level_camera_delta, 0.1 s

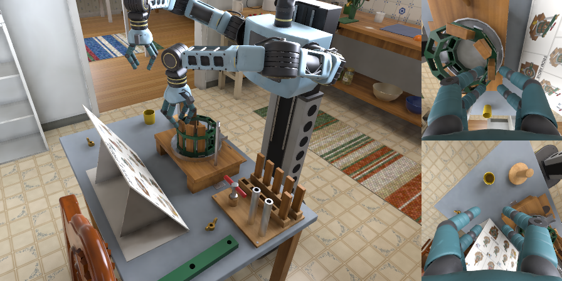R -240 443 1084, 0 100 0, 100 0 -4, 36, tips 19 -26 131, 19 26 131, -19 26 131, -19 -26 131. L -88 544 862, 1 100 1, -83 2 -55, 22, tips 19 19 131, 19 -19 131, -19 -18 131, -19 18 131. Base. Camera 734, 2 59 81, 100 -4 0

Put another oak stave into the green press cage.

R500500500500500500501t500500500i500501500m500500500r500500500 L500482500500500500501t500500499i500500500m500499500r500501501 B500500500
